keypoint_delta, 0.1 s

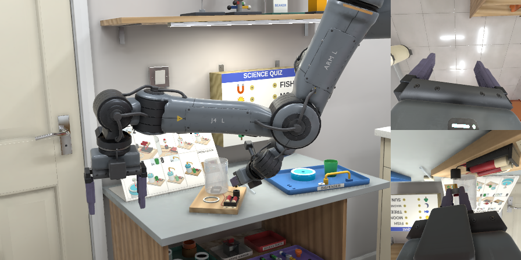R 125 493 1553, -38 49 78, -85 14 -51, 19. L -179 341 947, -6 99 15, 96 1 28, 94. Base. Camera 570, -1 20 98, 100 4 0

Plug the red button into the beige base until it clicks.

R499498502486514485518508504 L500500500 B500500500
